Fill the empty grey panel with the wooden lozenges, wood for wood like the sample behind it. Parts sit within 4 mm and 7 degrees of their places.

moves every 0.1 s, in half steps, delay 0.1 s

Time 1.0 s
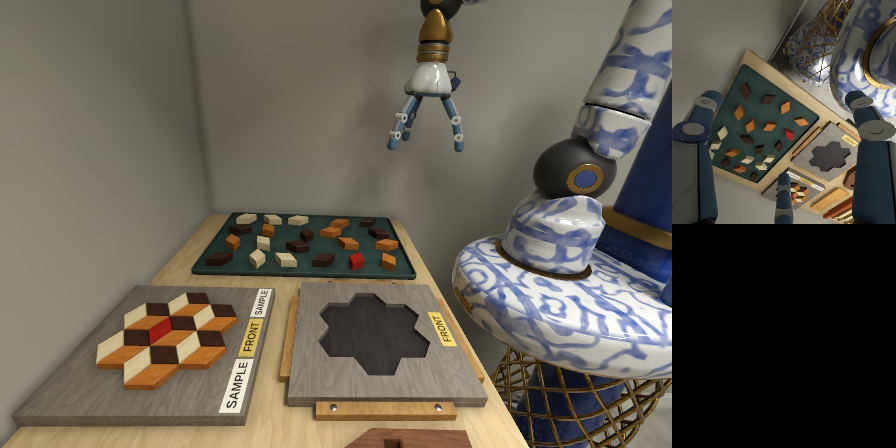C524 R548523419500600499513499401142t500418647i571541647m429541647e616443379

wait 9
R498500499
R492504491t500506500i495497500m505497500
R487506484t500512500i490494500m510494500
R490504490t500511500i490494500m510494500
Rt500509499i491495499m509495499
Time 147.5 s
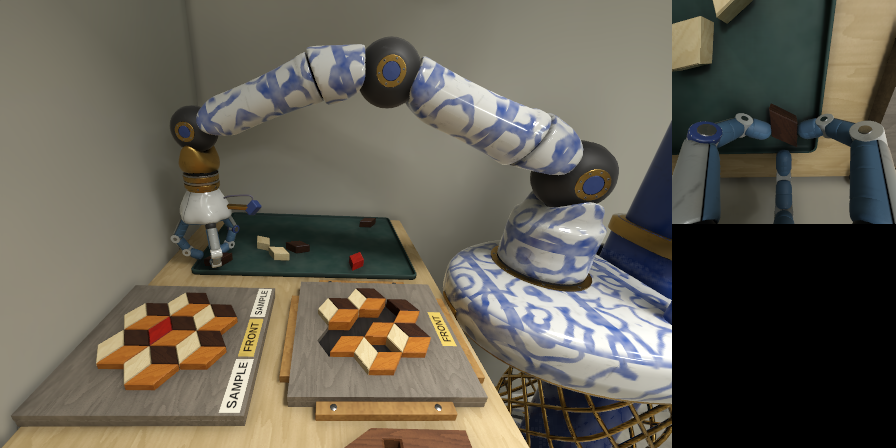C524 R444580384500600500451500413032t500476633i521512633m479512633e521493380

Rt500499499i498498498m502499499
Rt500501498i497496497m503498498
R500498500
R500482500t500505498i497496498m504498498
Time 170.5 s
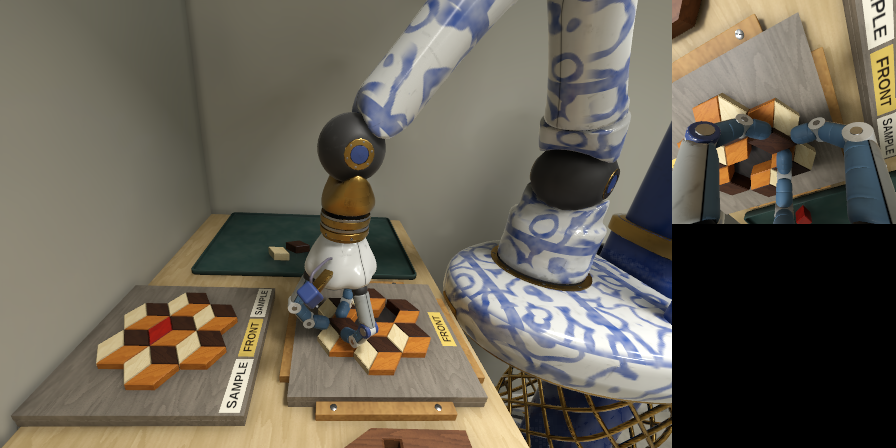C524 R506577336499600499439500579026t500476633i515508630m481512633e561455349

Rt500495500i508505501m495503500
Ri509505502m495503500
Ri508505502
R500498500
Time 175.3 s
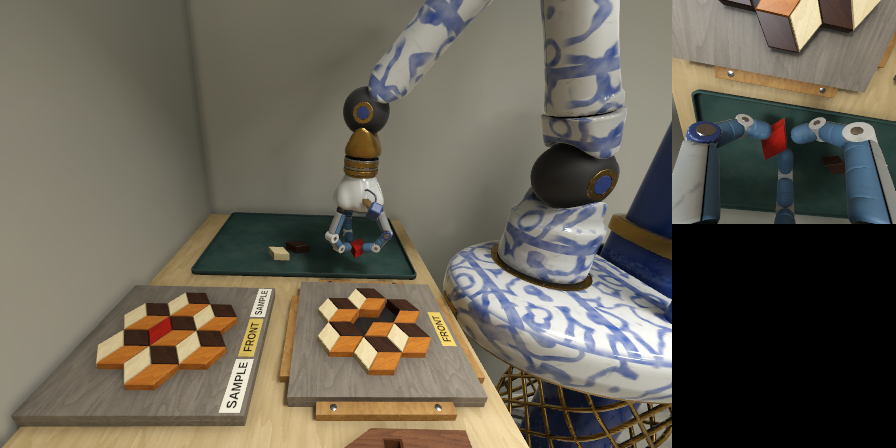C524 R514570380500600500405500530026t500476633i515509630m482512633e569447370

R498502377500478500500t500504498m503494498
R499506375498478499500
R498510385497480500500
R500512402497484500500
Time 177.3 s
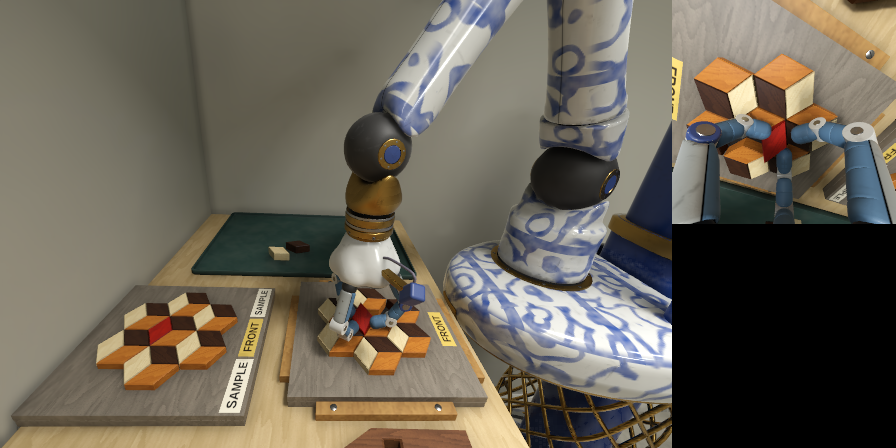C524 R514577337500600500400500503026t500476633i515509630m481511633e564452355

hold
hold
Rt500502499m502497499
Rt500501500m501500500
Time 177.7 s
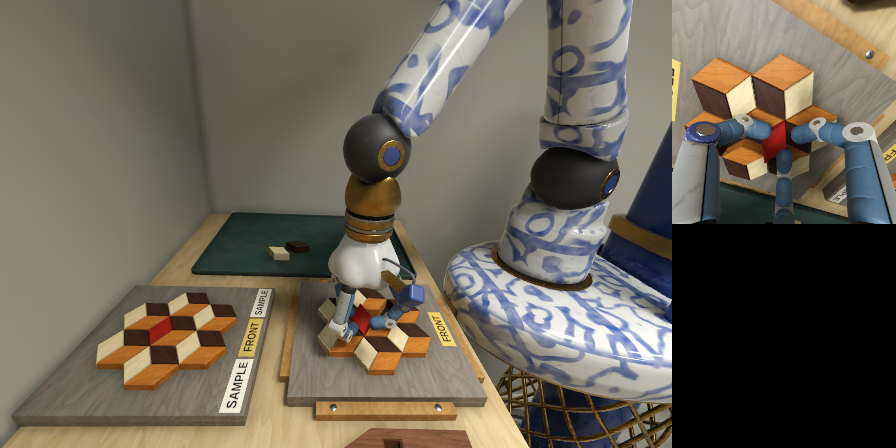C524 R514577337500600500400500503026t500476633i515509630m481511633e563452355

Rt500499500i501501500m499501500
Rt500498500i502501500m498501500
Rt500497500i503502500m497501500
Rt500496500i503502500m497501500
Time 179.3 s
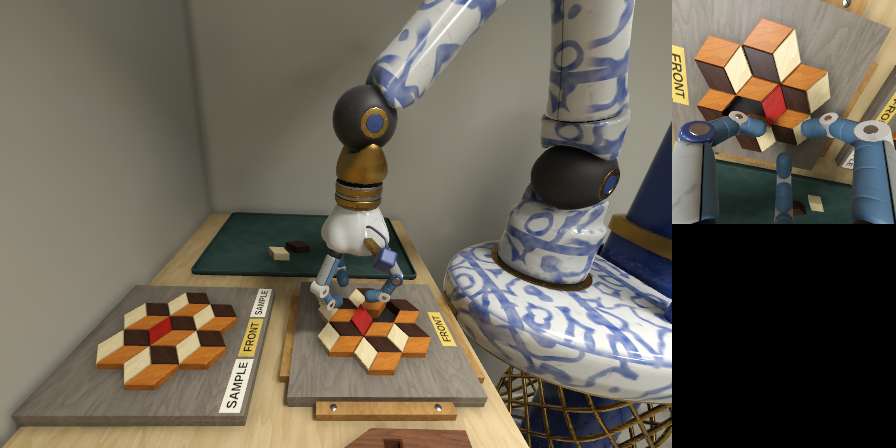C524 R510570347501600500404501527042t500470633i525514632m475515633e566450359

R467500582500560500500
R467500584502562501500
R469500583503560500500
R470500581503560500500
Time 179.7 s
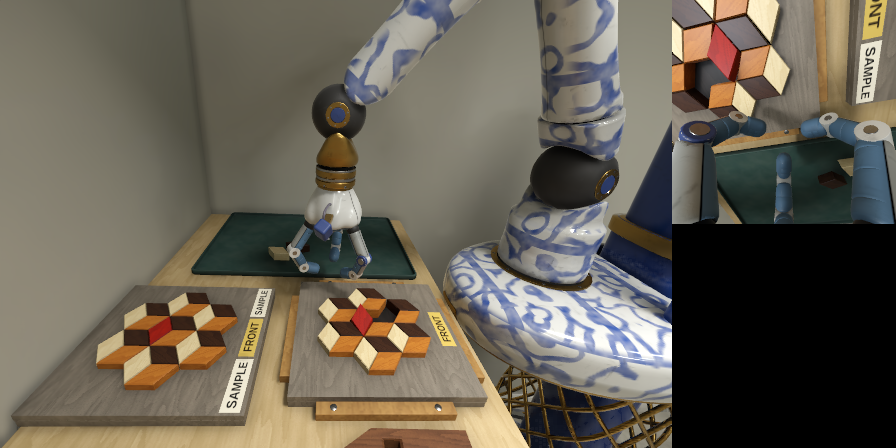C524 R503570365501600499426501567042t500470633i525514632m475515633e562451362

R467500582502562501500
R467500582502562501500
R469502583500560500500
R469508583502560501500
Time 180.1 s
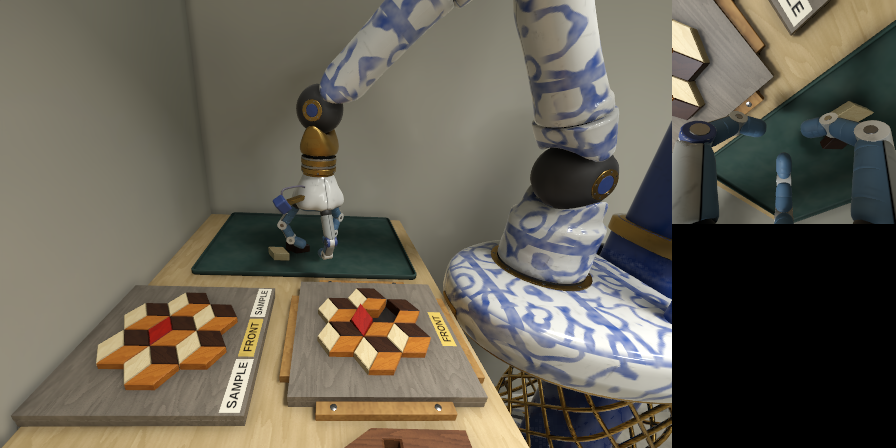C524 R495570385501600499470501595042t500470633i525514632m475515633e553456366

R470514578502558501500
R473518568502550501500
R480518553502538501500
R488514534502526501500
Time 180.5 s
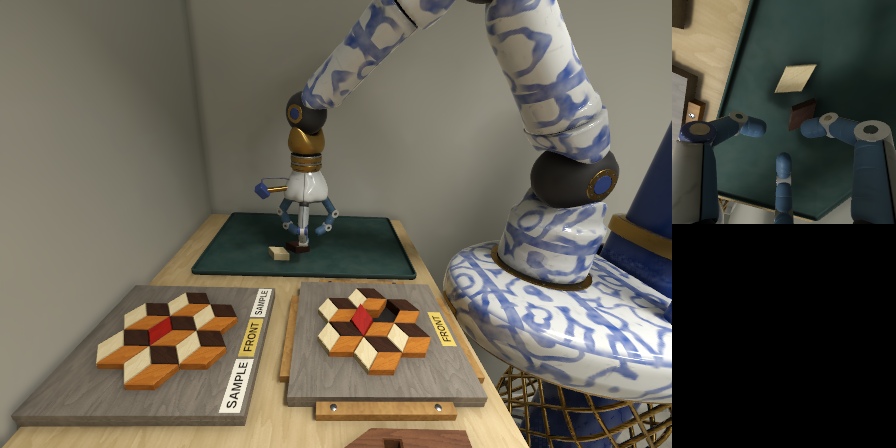C524 R489573399501600500505500600042t500470633i525514632m475515633e546460368

R493508518502514501500
R498504506
hold
R500500500500500500500
hold
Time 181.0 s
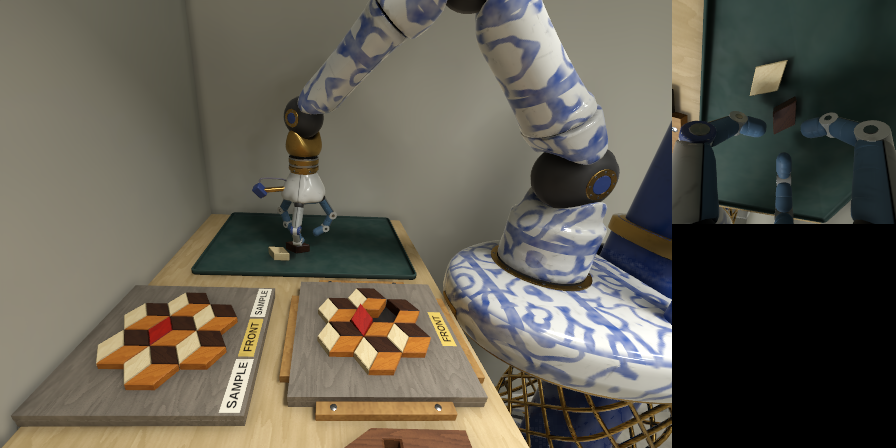C524 R488575402501600500515500599042t500470633i525514632m475515633e543463370

hold
R501484493
R504470483499500502500
R514466460
R523468437499500504500
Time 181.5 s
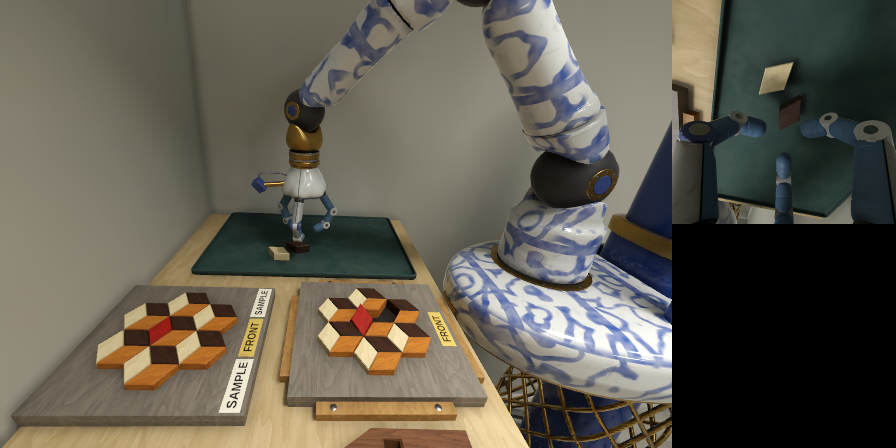C524 R489571399500600500515500599042t500470633i525514632m475515633e545461369

R531478409499500504500
R537490391497500503500
R539496382496500505500
R539498380496500505500
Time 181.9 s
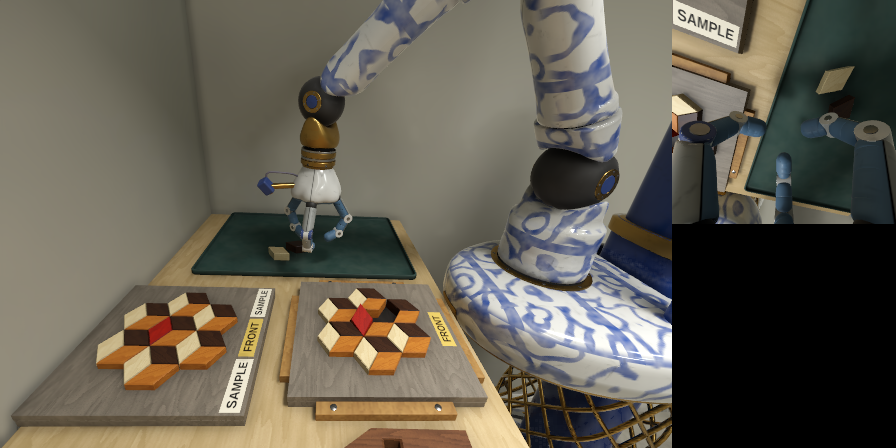C524 R497567375496600498515502599042t500470633i525514632m475515633e560452360

R539502380496500505500
R539506382496500505500
R538508394496500505500
R533510409497500503500
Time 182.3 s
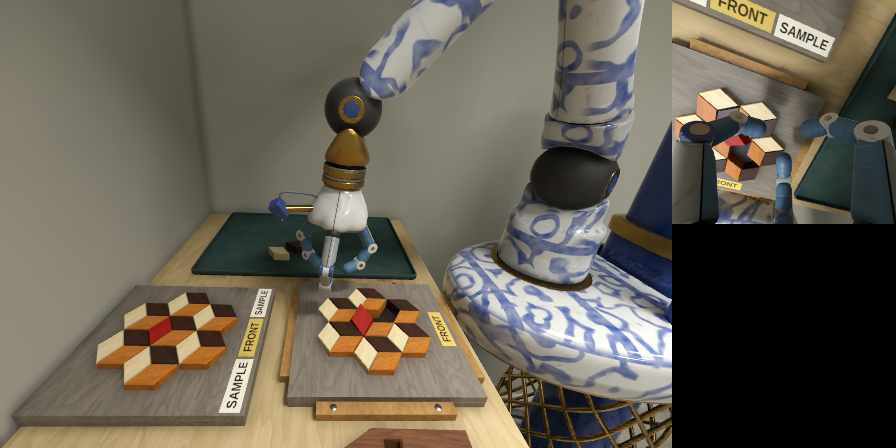C524 R505568352492600497515504599042t500470633i525514632m475515633e567450355

R522510435499500502500
R512508460499500502500
R505504484
hold
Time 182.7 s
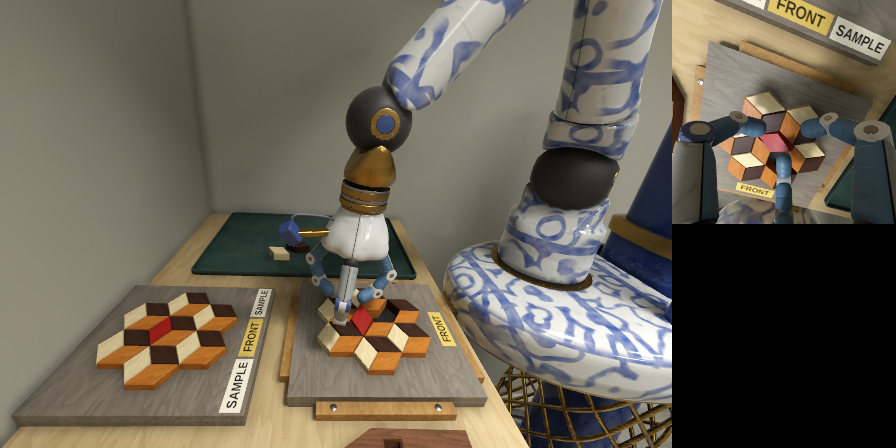C524 R509570340491599496515505599042t500470633i525514632m475515633e571450351

R500498500
hold
R500502500
R499510502
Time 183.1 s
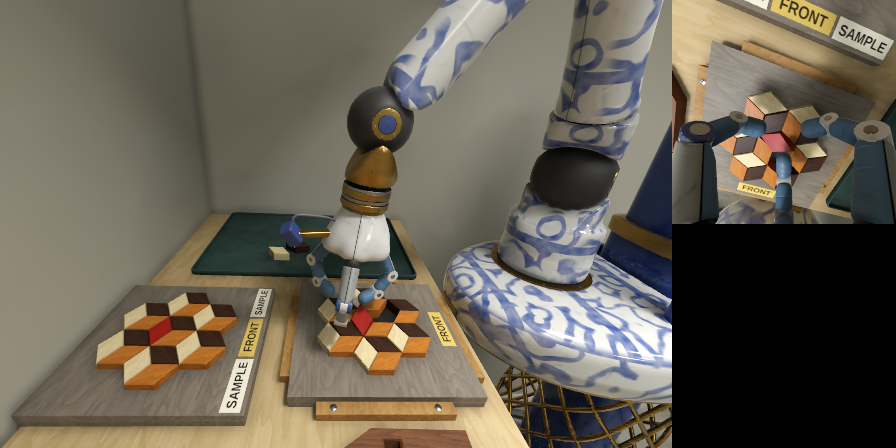C524 R509570340491599496515505599042t500470633i525514632m475515633e571450351

R499516502498498499500
R500518500
R500514500
R499512502
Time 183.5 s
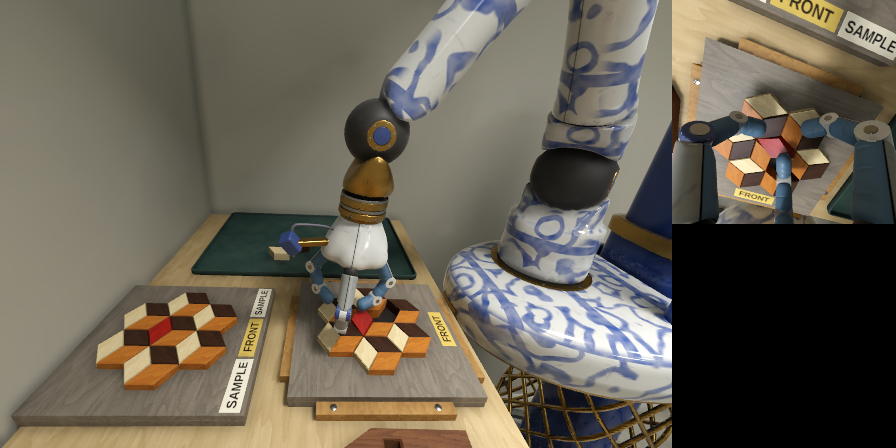C524 R509573340491600495514506599042t500470633i525514632m475515633e569451350

R499510502
R500510500
R500508500
R499506502
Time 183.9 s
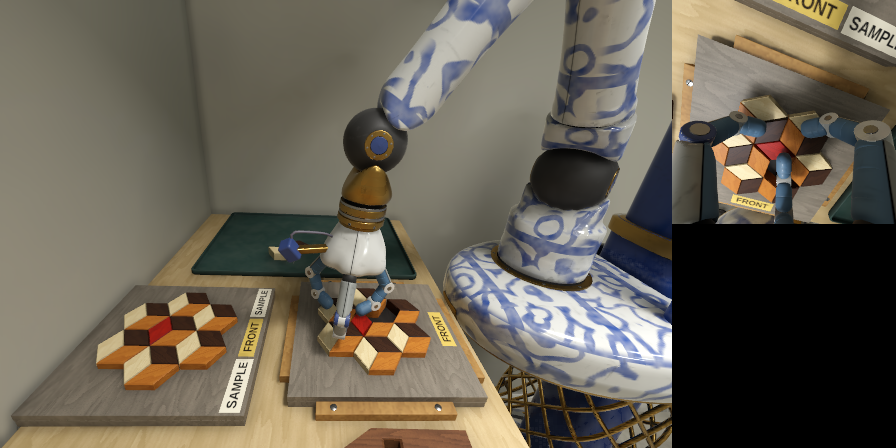C524 R509576340491600495514506599042t500470633i525514632m475514633e567452349

R499506502
hold
R500500500
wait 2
R500488500
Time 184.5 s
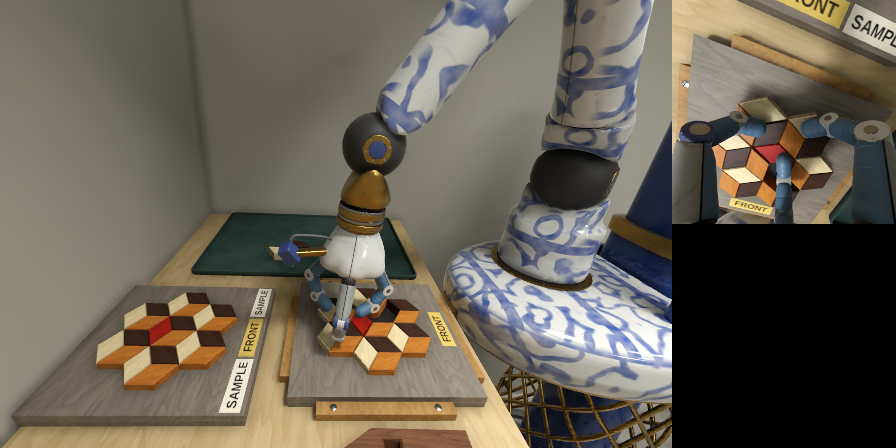C524 R509576340491600495514506599042t500470633i525514632m475514633e566452349

R499478504
R493474518
R488476534501500498500
R481484562503502497500
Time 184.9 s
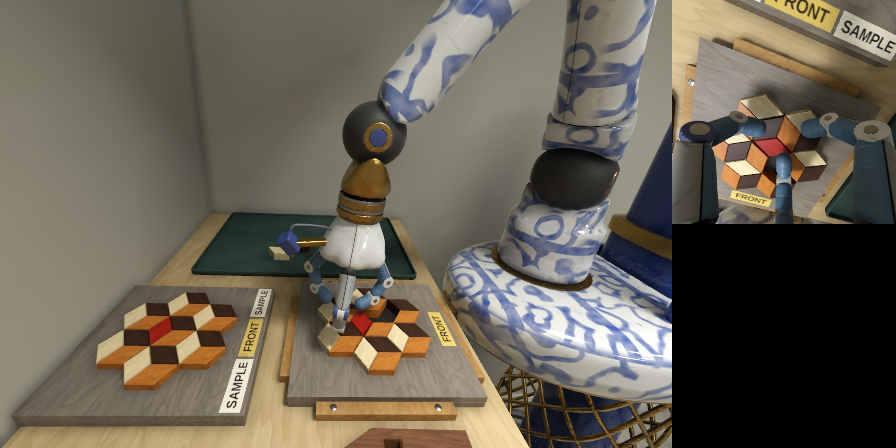C524 R508573342491599495514506599042t500470633i525514632m475514633e568451351

R474492582503502497500e479504516
R469498598502500494500e469510519
R466500604502500494500e463514524
R465500609503500497500
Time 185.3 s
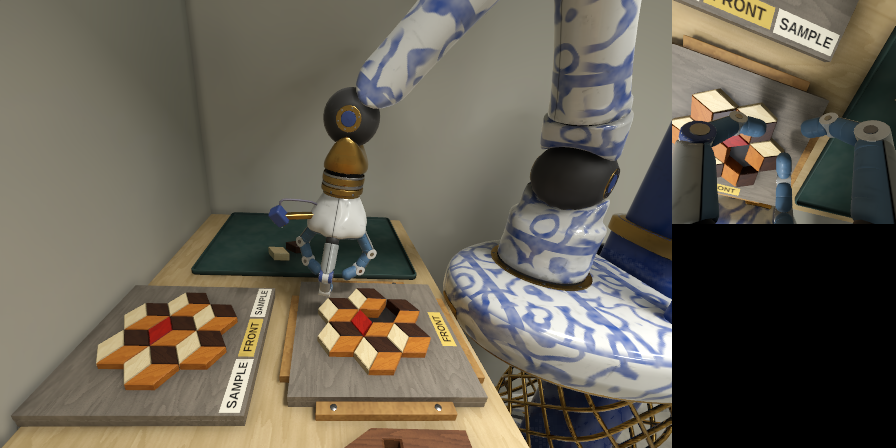C524 R503570358494600497514504599042t500470633i525514632m475514633e564451355

R466500611503500497500
R465504609504502495500
R465508606504502495500
R470514597503500497500
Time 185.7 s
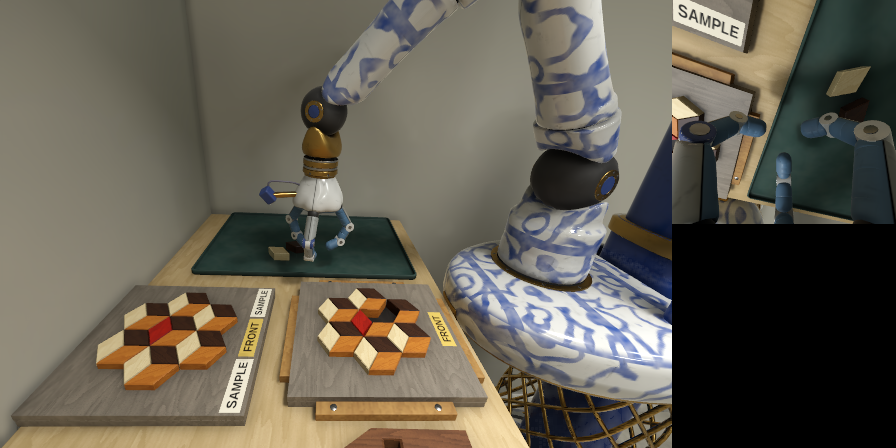C524 R495571382497600498515503599042t500470633i525514632m475514633e554456362

R474516582503500497500
R482514557
R489510535
R496506517
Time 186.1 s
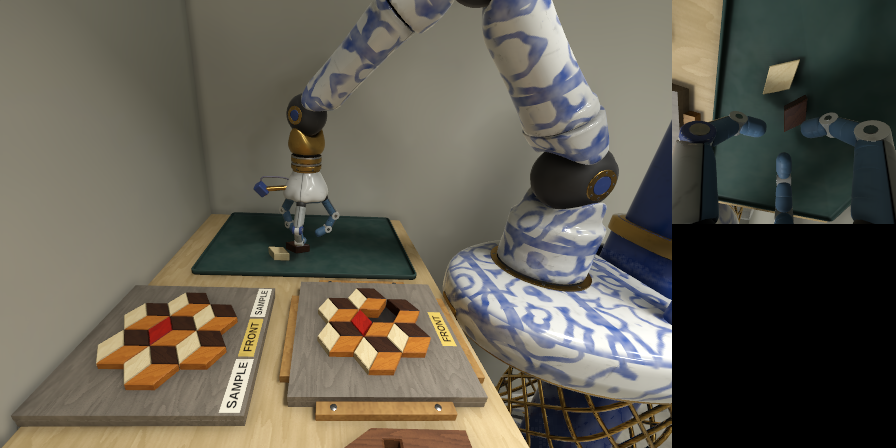C524 R489574401500600499515501599042t500470633i525514632m475514633e544462370

R499502504
hold
hold
R498512499501500498500
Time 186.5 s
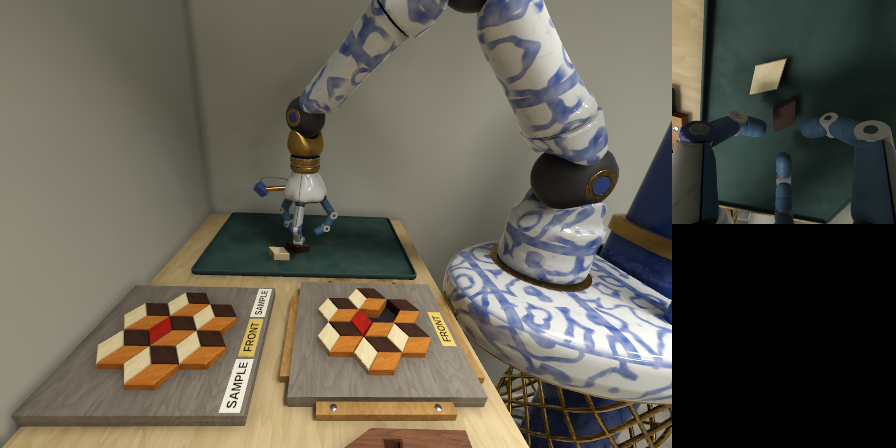C524 R489575402500600499515501599042t500470633i525514632m475514633e544463370

R498526499
R498528499
R500520500
R500510500
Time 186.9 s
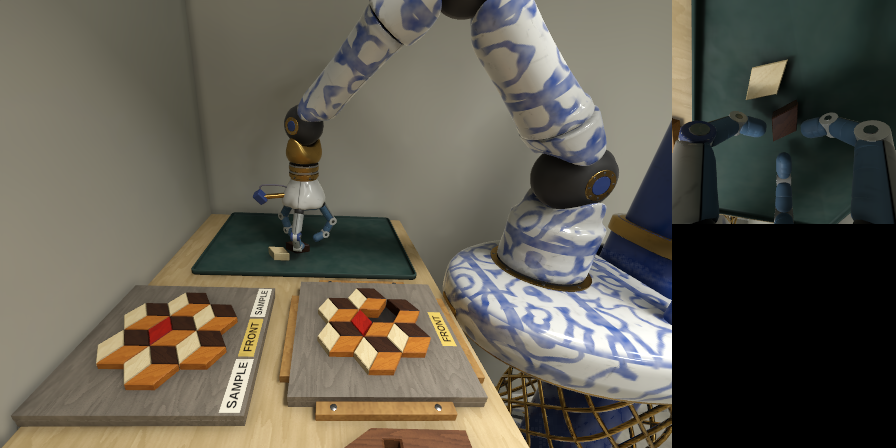C524 R488580402501600500515500599042t500470633i525514632m475514633e541465370

hold
hold
hold
R500500500t500506499i496498500m504498500
hold
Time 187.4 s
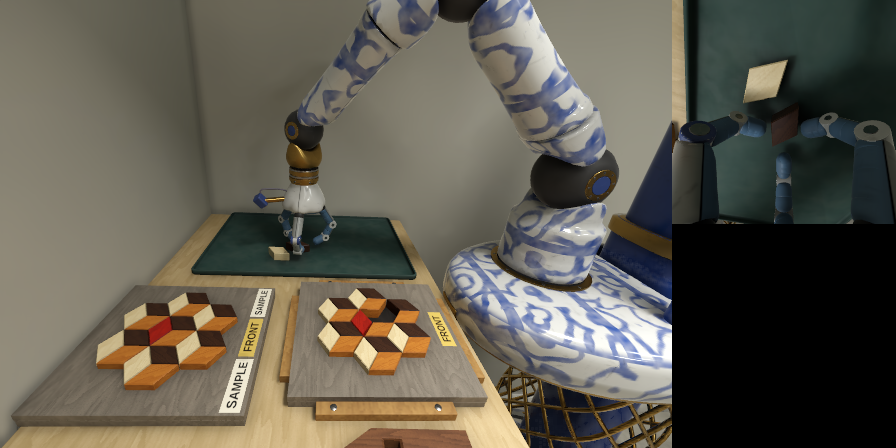C524 R488580402501600500515500599042t500471633i525514632m475514633e541465370

Rt500506500i496498500m504497500
Ri496498500m504497500
Rt500502500i496498500m504498500
Rt500498499i499499499m501500499
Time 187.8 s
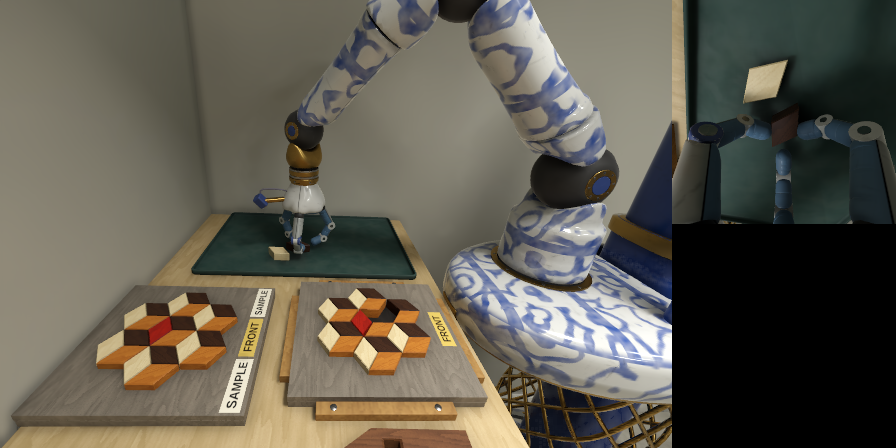C524 R488580402501600500515500599031t500477633i520512633m480511633e541466370

R500500500500502500500t500501498i497497498m503499498
hold
R500490500t500504498i496497498m504498498
R500474500t500504499m503498499
